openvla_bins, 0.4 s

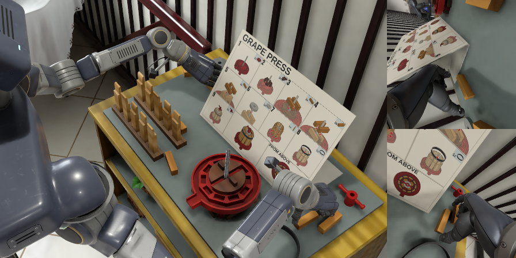R 301 211 1257, 0 66 75, 85 -39 35, 58, tips 15 -3 124, 16 97 125, 6 44 74, -10 41 66, -21 39 60. L 68 -159 1587, 56 16 81, -59 -61 53, 65, tips 15 9 124, 15 -99 126, 6 -44 74, -10 -40 66, -22 -39 60. Base. Camera 1143, 0 -66 -75

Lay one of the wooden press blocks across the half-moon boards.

128 128 128 128 128 128 155 128 128 128 128 128 128 128 128 128 128 128 128 128 128 128 128 129 128 128 129 127 175 128 128 128 128 128 128 128 128 128 128 128 128 128 128 128 128 128 128
